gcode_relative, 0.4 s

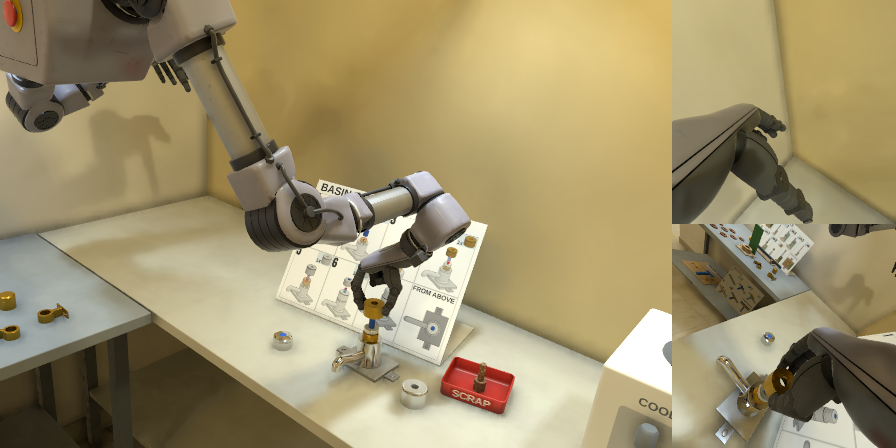R 390 -355 131, 0 0 -100, -22 98 0, 31, tips 15 23 124, 23 70 125, 5 69 125, -12 43 55, -28 40 51. L 536 446 426, 46 -18 -87, -52 -85 -10, 96, tips 15 12 123, 26 -105 124, 5 -106 125, -16 -106 122, -40 -102 103. Base. Camera -436 -921 671, 72 59 -36, 66 -75 8

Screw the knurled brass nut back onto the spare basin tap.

T1 G91 G1 X-0.1 Y-0.6 Z-19.7 A0.0 B0.0 C0.0 S16.2
